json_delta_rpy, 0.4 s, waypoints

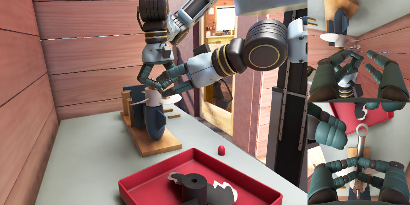R 429 -25 213, 0 0 -100, 100 -1 0, 0, tips 19 -8 108, 19 7 107, -19 4 107, -19 -10 111. L 427 62 250, 50 -78 -38, 84 54 0, 34, tips 19 25 131, 19 -25 131, -19 -25 131, -19 25 131. Base. Camera 605 536 355, -26 -92 -29, -96 29 -7

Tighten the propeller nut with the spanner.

{"right": {"position": {"x": 1.2, "y": -0.3, "z": 0.4}, "rotation": {"roll": 0.0, "pitch": -0.3, "yaw": 0.3}, "thumb": {"thumb_x": 0.0, "thumb_y": 7.9, "thumb_z": -6.0}, "index": {"index_x": 0.0, "index_y": -9.7, "index_z": -7.7}, "middle": {"middle_x": 0.0, "middle_y": -8.6, "middle_z": -7.5}, "ring": {"ring_x": 0.0, "ring_y": 14.9, "ring_z": -13.0}}, "left": {"position": {"x": 3.1, "y": -4.4, "z": -5.7}, "grip": 0.24, "thumb": {"thumb_x": 0.0, "thumb_y": -4.5, "thumb_z": -1.2}, "index": {"index_x": 0.0, "index_y": 4.2, "index_z": -1.1}, "middle": {"middle_x": 0.0, "middle_y": 5.4, "middle_z": -1.1}, "ring": {"ring_x": 0.0, "ring_y": -5.5, "ring_z": -1.1}}, "base": {"forward": -0.2, "left": -0.1, "turn_left": 0.0}}
